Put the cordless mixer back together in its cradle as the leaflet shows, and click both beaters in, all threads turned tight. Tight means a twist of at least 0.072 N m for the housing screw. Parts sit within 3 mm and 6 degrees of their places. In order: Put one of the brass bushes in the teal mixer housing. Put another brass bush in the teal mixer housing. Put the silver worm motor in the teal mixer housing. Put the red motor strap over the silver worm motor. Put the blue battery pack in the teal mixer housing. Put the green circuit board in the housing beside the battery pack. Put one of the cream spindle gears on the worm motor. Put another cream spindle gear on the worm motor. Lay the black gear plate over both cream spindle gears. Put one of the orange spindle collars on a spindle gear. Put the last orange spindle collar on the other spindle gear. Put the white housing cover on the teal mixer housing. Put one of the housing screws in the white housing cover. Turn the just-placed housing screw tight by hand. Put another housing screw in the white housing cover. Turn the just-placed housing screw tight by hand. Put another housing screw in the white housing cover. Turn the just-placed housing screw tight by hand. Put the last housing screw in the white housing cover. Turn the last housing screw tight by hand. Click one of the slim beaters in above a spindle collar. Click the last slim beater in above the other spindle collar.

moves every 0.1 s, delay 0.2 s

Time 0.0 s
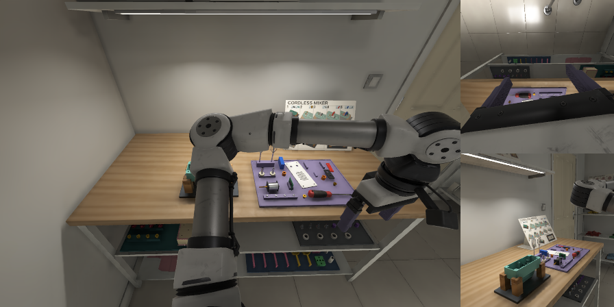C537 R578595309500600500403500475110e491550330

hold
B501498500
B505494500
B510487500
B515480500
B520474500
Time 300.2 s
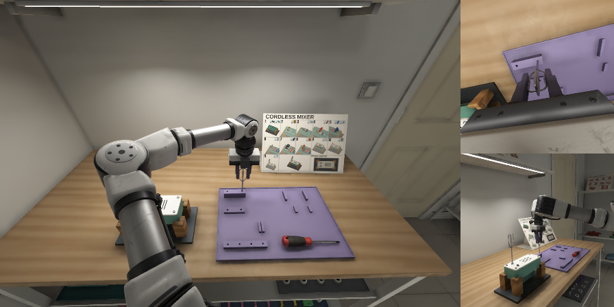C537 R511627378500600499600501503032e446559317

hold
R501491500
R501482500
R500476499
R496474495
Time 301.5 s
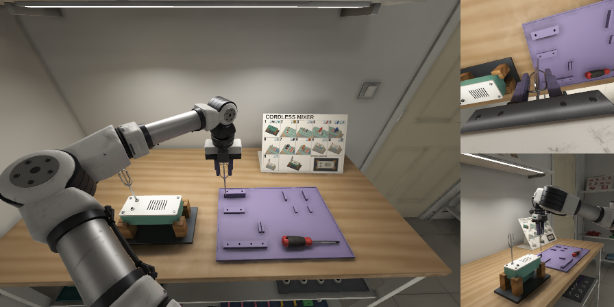C537 R491605359500600500600500503031e427552296

R446480468499501501500
R444480473e484496449
R442479479e489495453
R440478485
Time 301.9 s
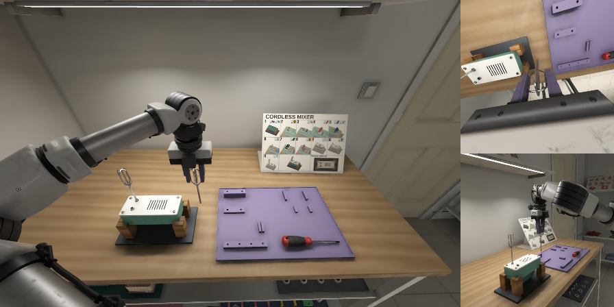C537 R470597344500600500600500503031e415551273

R439478493
R438480499
R437487503
R439497504
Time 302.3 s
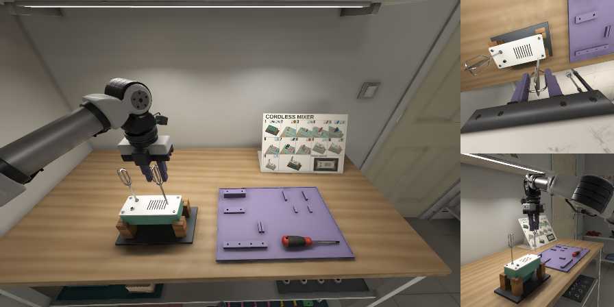C537 R441587337500600500600500502031e411550255

R453513503
R470525503e496509494
R486524502e498505495
R495517501
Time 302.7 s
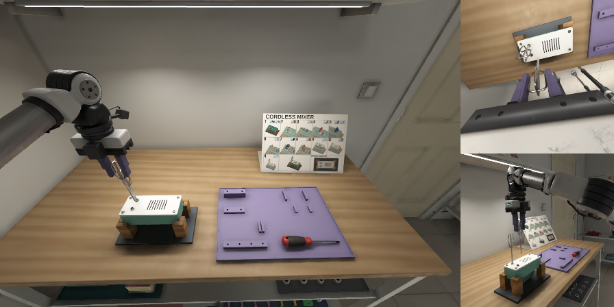C537 R421587338500600499600500502031e410553253

R499509500
hold
hold
hold
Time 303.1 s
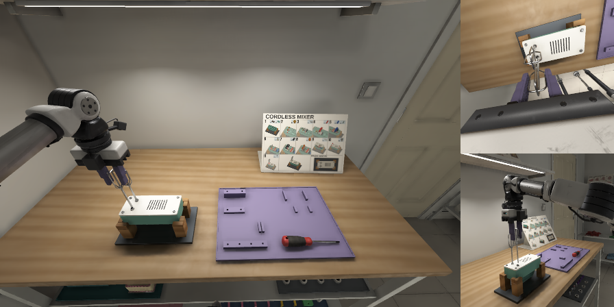C537 R417594339500600500600500502031e409555251

hold
R500501501499500502500
R500503501
R501504501
R500504500
R500504500
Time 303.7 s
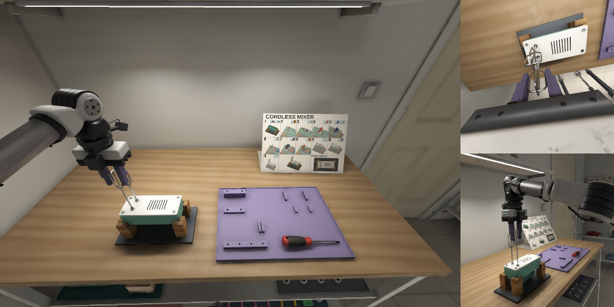C537 R417595339498600499600502502031e409554252

R500505500
R500505500
R500505500
R500505499
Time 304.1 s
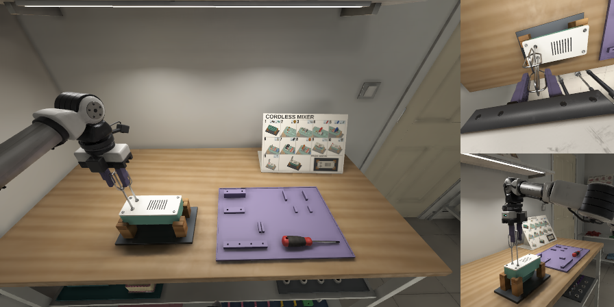C537 R417597339498600499600502502031e409555252

R500506500
R499508500
R500508500
R500507500
